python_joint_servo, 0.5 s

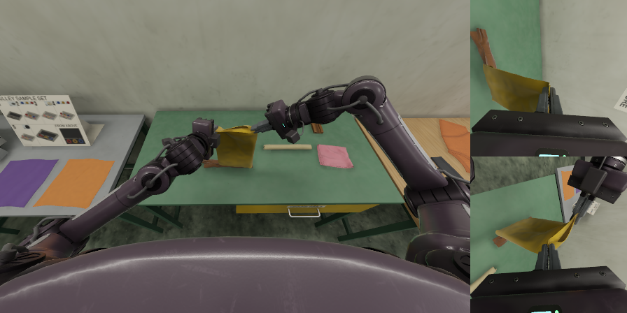R joints 45 48 -32 114 -72 -1 153, 499 -72 1253, 26 72 -64, 17 62 77, 2. L joints 19 42 -44 136 1 -69 -39, 503 69 1248, 86 -21 -47, 46 -8 88, 3. Torso joints 944. Base. Head 0 56. Camera 127 -1 1642, 56 0 -83, 0 -100 0
right.servo_j([0.777, 0.845, -0.565, 1.982, -1.250, -0.013, 2.679])
right.gripper.move(0.002)
left.servo_j([0.331, 0.730, -0.776, 2.372, 0.025, -1.204, -0.684])
left.gripper.move(0.003)
torso.move(0.944)
base.move(0.000, 0.000, 0.000)
head.move(-0.002, 0.978)

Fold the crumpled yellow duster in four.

right.servo_j([0.780, 0.842, -0.567, 1.979, -1.251, -0.016, 2.678])
right.gripper.move(0.000)
left.servo_j([0.325, 0.727, -0.767, 2.371, 0.018, -1.201, -0.685])
left.gripper.move(0.001)
base.move(-0.043, -0.125, -0.002)
